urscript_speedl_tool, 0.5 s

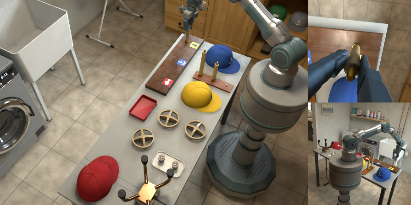R 235 1266 1608, 0 100 -1, 66 1 75, 24. Base. Camera 1422, 0 80 61, 100 0 0

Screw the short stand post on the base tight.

speedl(in_tool([0.003, 0.004, 0.000, 0.01, 0.00, -0.24]), a=5)
rq_move(146)
set_base([0.000, 0.000, 0.000])
